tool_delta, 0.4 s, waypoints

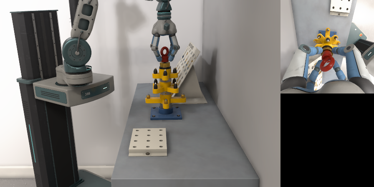R 98 212 1247, -1 100 0, -72 0 69, 46, tips 0 -33 158, 33 0 157, 0 33 157, -32 0 158. Base. Camera 482, -1 29 96, 100 4 0

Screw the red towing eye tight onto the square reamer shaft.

R500500500500499457485t500509500i494500500m500492500r508500500 B500500500
